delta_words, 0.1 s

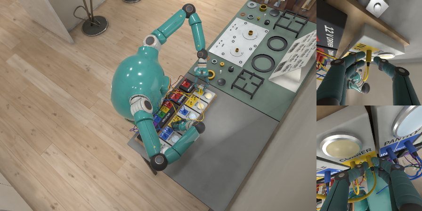R -82 1423 633, -61 67 43, -73 -25 -64, 3, tips 0 -9 145, 12 12 147, -12 10 146. L 106 1422 881, -9 64 -76, 99 1 -10, 19, tips 0 18 145, 12 -17 147, -12 -18 147. Base. Camera 1475, -12 87 48, 99 13 0

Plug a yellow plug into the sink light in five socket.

R right 0 close 3t500511495i500487495m500493497 L right 0 close 8t500496500i500505500m500505500 B500500500
